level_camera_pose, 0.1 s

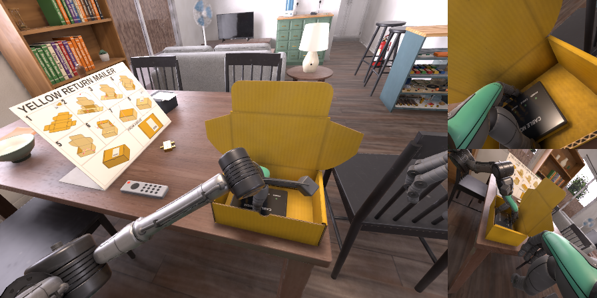R 319 298 209, -18 97 13, -72 -22 66, 34, tips 15 22 124, 21 71 125, 4 71 125, -13 72 122, -27 74 110. L 54 415 325, 0 100 0, -29 0 -96, 92, tips 15 7 124, 21 -101 126, 4 -100 126, -13 -100 122, -28 -97 106. Base. Head 18 22. Camera 1187, -5 60 80, 100 8 0
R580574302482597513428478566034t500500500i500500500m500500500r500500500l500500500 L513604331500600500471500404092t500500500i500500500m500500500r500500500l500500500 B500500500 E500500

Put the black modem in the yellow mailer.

Ri500499500 L513605331500600500471500404077t500479502i499514502m501505500r500504501
